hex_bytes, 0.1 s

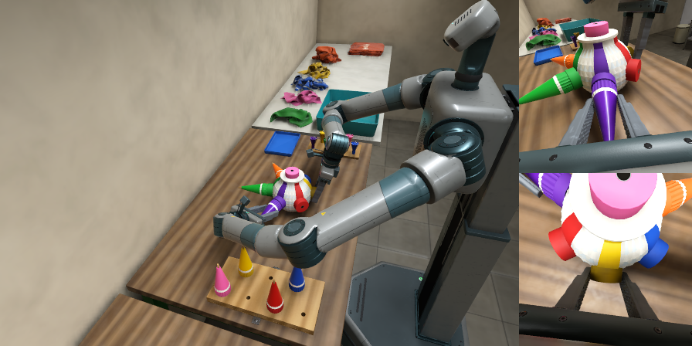R 186 864 1015, -24 97 7, 25 -1 97, 56. L -6 860 924, 58 43 69, 77 0 -64, 45. Base. Camera 930, -3 59 81, 100 5 0

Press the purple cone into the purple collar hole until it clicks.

8008008008008008009D881B7FA83D800800800AAE800800800
